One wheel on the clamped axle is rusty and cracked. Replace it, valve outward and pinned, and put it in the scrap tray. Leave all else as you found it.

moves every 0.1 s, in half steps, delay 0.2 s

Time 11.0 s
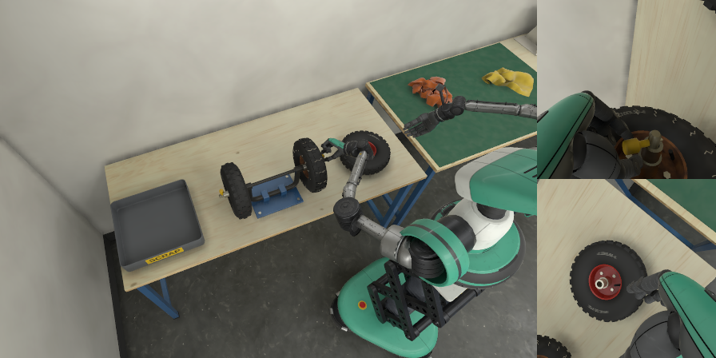C557 R645792499412546486534580549096t515488623i521606624m504606625r487607622l472604602e748728449 L555818483431571486520501402008t515470624i515437626m506457575r490460566l478461560e564774385

Lt500498500
L500500498t501486495i503519494m500500498r500500498l500500499
Lt503471487i506534485m500500497r500500497l501500497
Lt505461479i509543475m500500497
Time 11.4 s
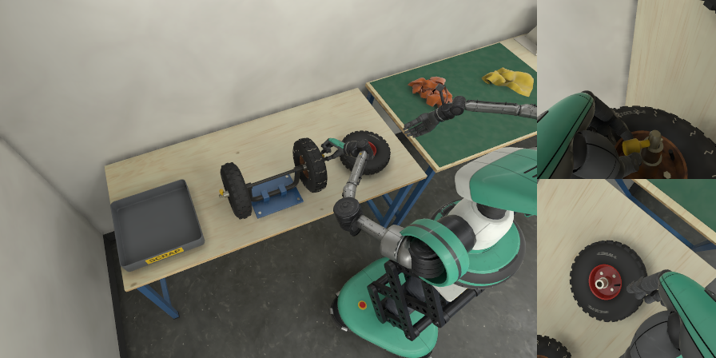C557 R645792499412546486534580549096t515488623i521606624m504606625r487607622l472604602e748728449 L555818483431571486520501402006t515468625i515438626m506456575r490460566l478461560e564774385

Lm500500497r500500497l501499497
Lm500500497r500500497l501499497
Lm500500497
Lm500500497r500500497l500500498
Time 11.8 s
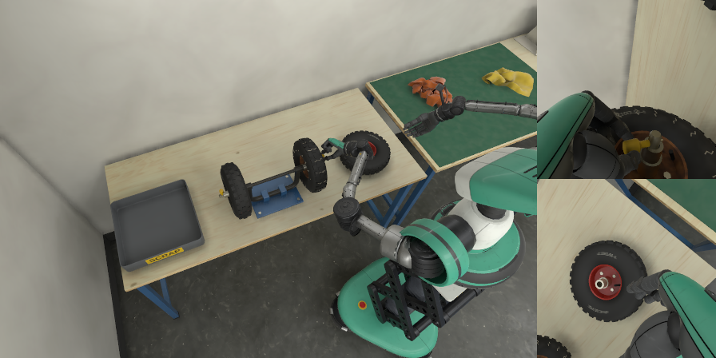C557 R645792499412546486534580549096t515488623i521606624m504606625r487607622l472604602e748728449 L555818483431571487520501402002t515465624i516440626m506456571r490460563l479461557e564774385

Lm500500497l500500498
hold
L500496498m500500497r500499497l500499498
L500492498
L500486500
L500480500i509542474m500499497r499499499l500499499
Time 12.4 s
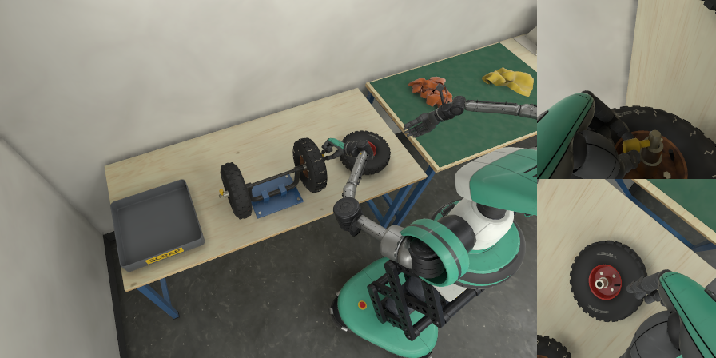C557 R645792499412546486534580549096t515488623i521606624m504606625r487607622l472604602e748728449 L555818482431571487520501402002t515465624i516440626m506456567r491460559l479460553e564774385

L500478500
L502478498
Lr500499499
hold
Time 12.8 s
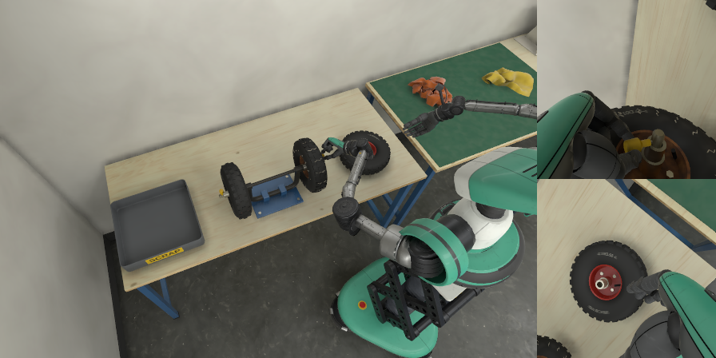C557 R645792499412546485534580548096t515488623i521606624m504606625r487607622l472604602e748728449 L555816483431571486520500402003t517465624i516440626m506455563r490458557l478459552e563774385

hold
L500502500
Rt500502501i500498501m500497500r500497500l500498501 Lt504466482i508539477
Rt500503501i500499500m500499500r500496500l500497502 L500498498t503473488i507533484r500499499l500500499
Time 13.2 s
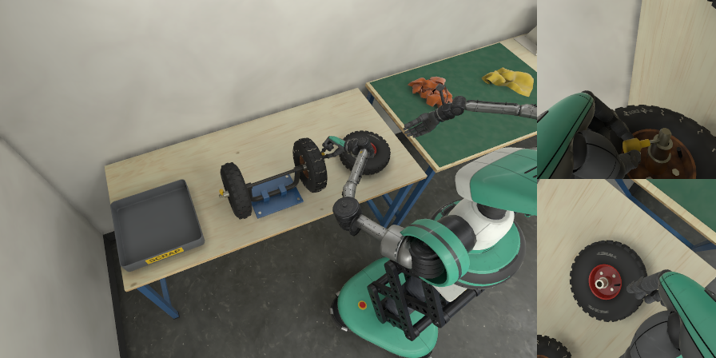C557 R645792499412546486534580549096t515488623i521606624m504606625r487607622l472604602e748728449 L555814482431571487520501402003t516465624i516440626m506455563r490458556l478458551e563773385

Rt500507502i500497501m500498500 L500494498t502478491i505528488
Rt500502501m500498500 L500488498t501481493i504524490
L500480498500500498500t501484494i504521492
Rm500498500 L502472496500500496500t500485495i502519493
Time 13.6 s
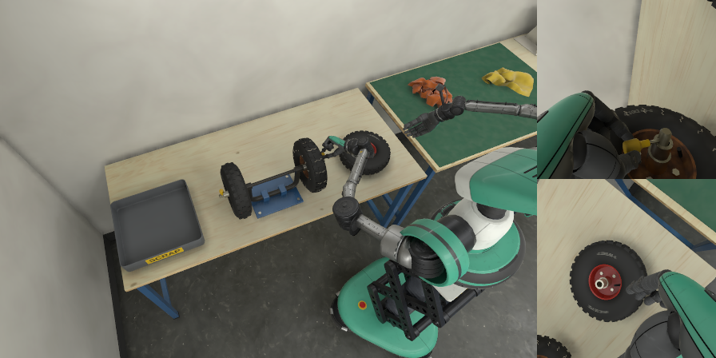C557 R645792499412546486534580549096t515491624i521604625m504605625r488603622l472602604e748728449 L555813482431571486520501402003t516466624i516440626m506455563r490457555l478458551e563773385

L506464494503500492500t500487496i500518493
L511456489505500486500t502487496i500516494
L517452485507500478500t504487497i502515495
L519450479510500473500t504487496i502514495
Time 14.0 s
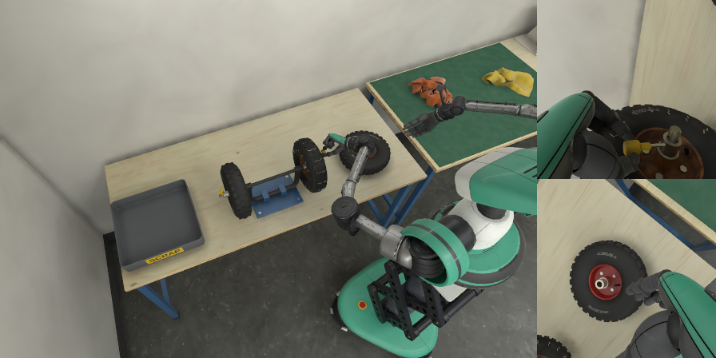C557 R645792499412546486534580549095t515492624i521602625m504602625r488603622l472601604e748728449 L556808482433573487520501402005t513468624i516441626m506455563r490457555l478458550e561771385

L520448475512500469500t503488496i502513495e472492474
L514446471512500465500
L508444468512500463500i501512496
L496446464512500463500t502488497
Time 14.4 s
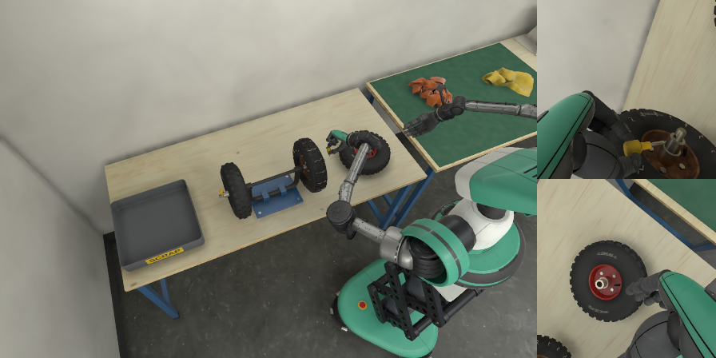C557 R645792499412546486534580549096t515492624i521602625m504602625r488603622l472601604e748728449 L560800479445583492520504402005t515468624i516441626m506455563r490457555l478458550e556770380

L485448461512500463500
L472452462513498461500
L464454464513500461500
L454462467512500463500
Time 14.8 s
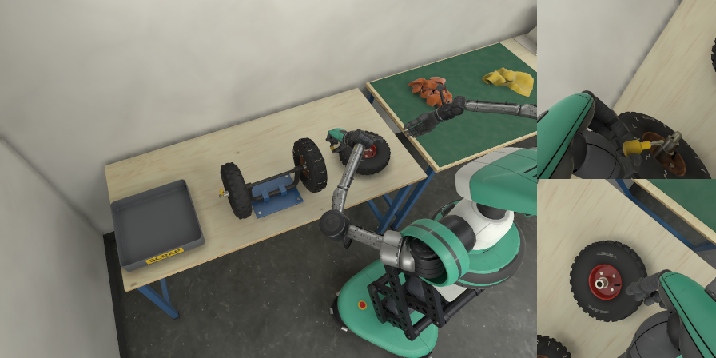C557 R645792499412546485534580549096t515492624i521602625m504602625r488603622l472601604e748728449 L561787471471596502521508403005t515468624i516441626m506455563r490457555l478458550e550770371

L448468471512500463500
L441474476512500463500
L435480482512500463500
L431488487512500463500
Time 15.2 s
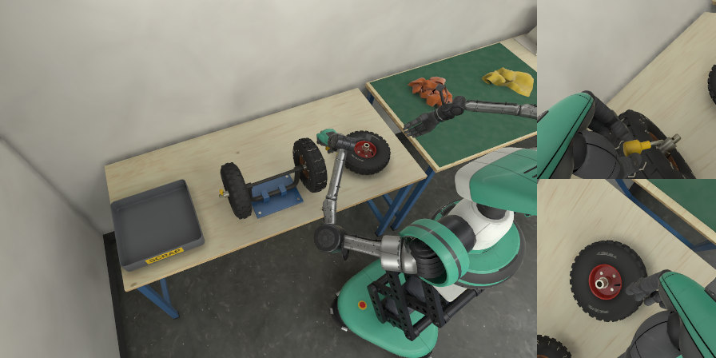C557 R645792499412546486534580549096t515492624i521602625m504602625r488603622l472601604e748728449 L553779465499599511524511403005t515468624i516441626m506455563r490457555l478458550e545771360

L428492493512500463500
L428498497514498463500
L430500503514498463500
L431504508512500463500
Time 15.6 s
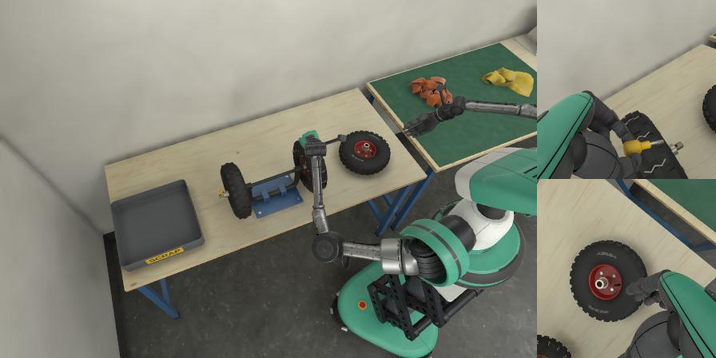C557 R645792499412546486534580549096t515492624i521602625m504602625r488603622l472601604e748728449 L540776462526595520527513404005t515468624i516441626m506455563r490457555l478458550e543773355

L433506510512500465500
L443506510512500471500
L455506509510500477500
L470504506505498484500
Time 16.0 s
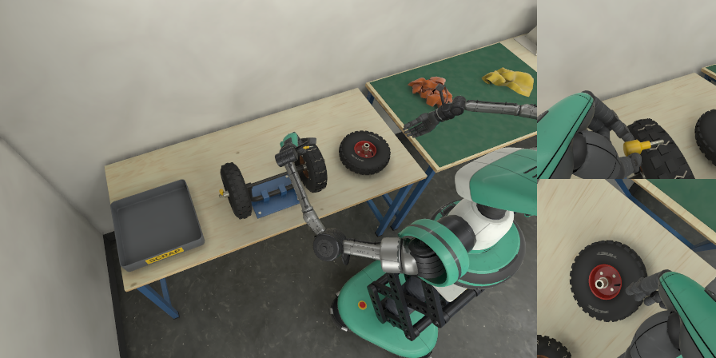C557 R645792499412546486534580549096t515492624i521602625m504602625r488603622l472601604e748728449 L528776463548584527530514406005t515468624i516441626m506455563r490457555l478458550e544773358

L480502503503498490500
L490500501
hold
L500500500
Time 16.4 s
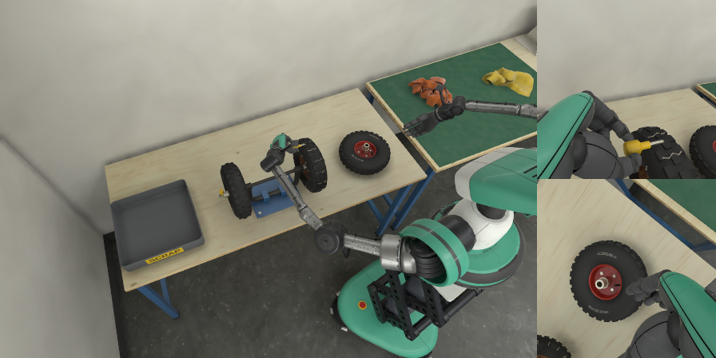C557 R645792499412546486534580549096t515492624i521602625m504602625r488603622l472601604e748728449 L519777465561573532533514406005t515468624i516441626m506455563r490457555l478458550e545770363

hold
hold
R504500502
R512498507500504500500
R521498511500508500500
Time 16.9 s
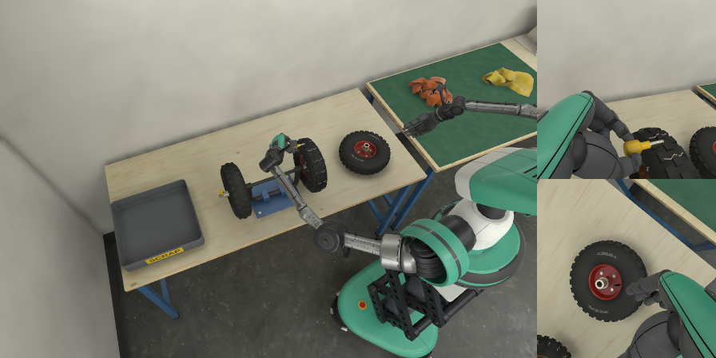C557 R645792499412546486534580549096t515492624i521602625m504602625r488603622l472601604e748728449 L519777466561573532533514407005t515468624i516441626m506455563r490457555l478458550e545770363

R531500516500510500500
R539502519500512500500
R543504521498514500500e523532481
R543508519496516500500e523540481
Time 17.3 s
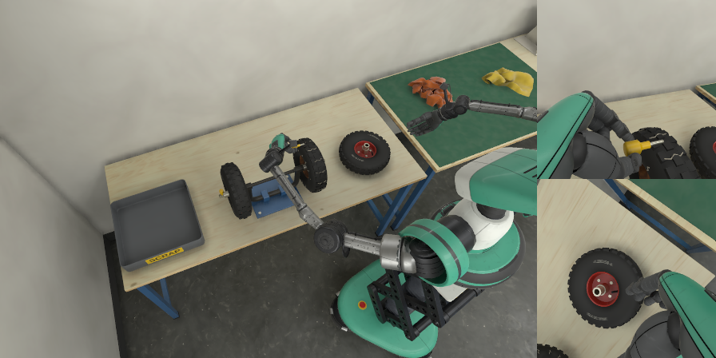C557 R650792502412546491537580547096t515492624i521602625m504602625r488603622l472601604e751731447 L519777466561573532533514407005t515468624i516441626m506455563r490457555l478458550e545770363

R537514516496516502500e519560481
R527520510494514504500e517568481
R512526503492512503500e505576488
R492526497492510503500e494586496
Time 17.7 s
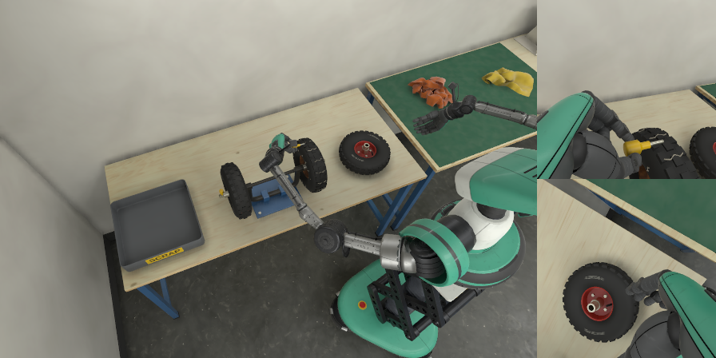C557 R658794506411545499541582540096t515492624i521602625m504602625r488603622l472601604e756741443 L519776466561573532533514407005t515468624i516441626m506455563r490457555l478458550e545770363

R466522492492506505500e480586505
R449524485492502505500e465586512
R427512481494496504500e453578521
R412504474496492502500
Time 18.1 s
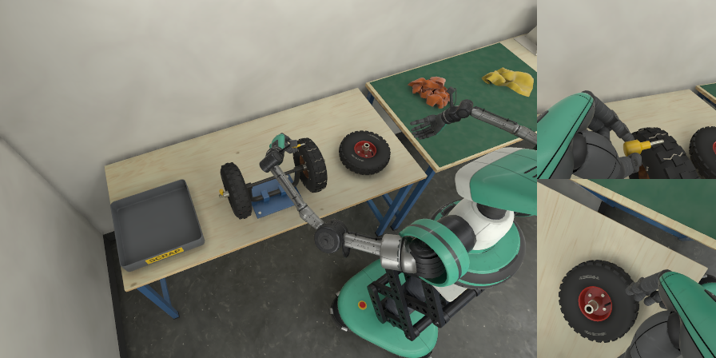C557 R655799505409542502540586532096t515492624i521602625m504602625r488603622l472601604e755759442 L519777466561573532533514407005t515468624i516441626m506455563r490457555l478458550e545770363

R402494470498490500500
R398484465502488500500
R398476461506486498500e422530535
R402470460508486497500e424516535
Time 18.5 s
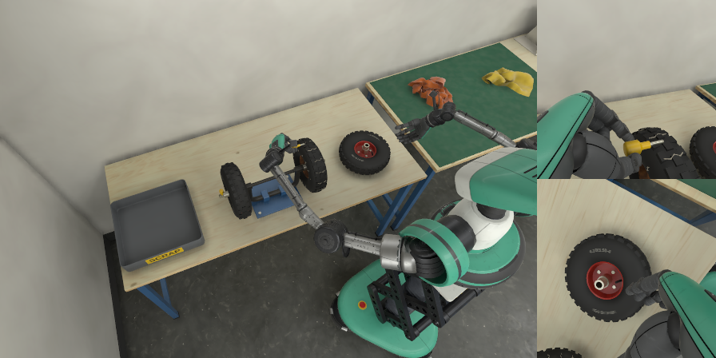C557 R636799500409541495538587533096t515492624i521602625m504602625r488603622l472601604e743774448 L519777466560573532533514407005t515468624i516441626m506455563r490457555l478458550e545770363

R410464460508486497500e426508533
R424466463508488497500e434504528
R438468468510490499500e445498520
R452474475508492499500e457496515
